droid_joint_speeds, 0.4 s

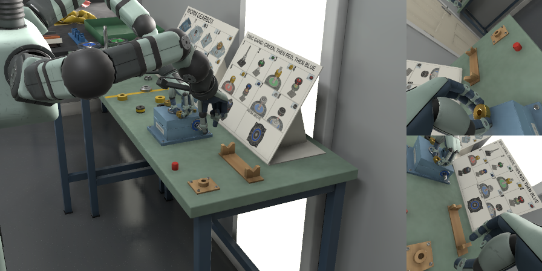R joints 162 71 27 117 50 -15 -79, 449 -312 172, 0 0 -100, 82 58 0, 20, tips 13 16 105, 13 62 105, 5 37 62, -9 34 55. L joints 123 15 44 104 14 -5 -59, 487 -19 91, 0 0 -100, -46 89 0, 18, tips 14 -23 104, 20 -54 105, 5 -53 105, -8 -35 47. Torso joints 754. Base. Camera -51 -1400 695, 37 83 -42, 92 -40 1

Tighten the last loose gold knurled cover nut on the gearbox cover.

[0.00, 0.00, 0.00, 0.00, 0.00, 0.00, 0.00, 0.75, 0.000, 0.000, 0.000, 0.000, 0.000, 0.000, 0.000, 0.000, 0.000, 0.000, 0.000, 0.000, -0.23, -0.29, -0.19, -0.90, -0.47, -1.64, -1.42, 0.96, -0.003, 0.001, 0.000, 0.000, 0.000, -0.002, 0.000, 0.000, 0.000, 0.000, -0.003, -0.003, -0.001, 0.000, 0.000, 0.000]
